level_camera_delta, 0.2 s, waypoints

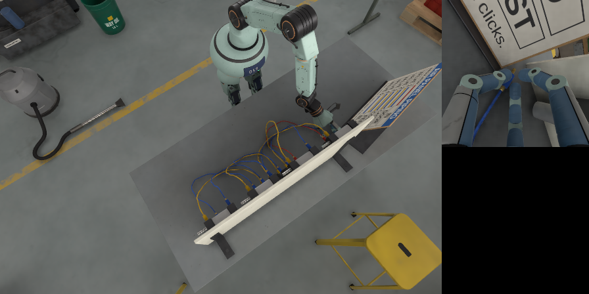R 459 1207 517, 62 59 -52, -33 -40 -85, 13, tips 0 -14 146, 12 7 147, -13 7 146. Base. Camera 2083, -8 93 36, 100 8 0

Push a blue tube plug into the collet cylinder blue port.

R500506498500499500498t500501500i499499500m502499500 B500501500
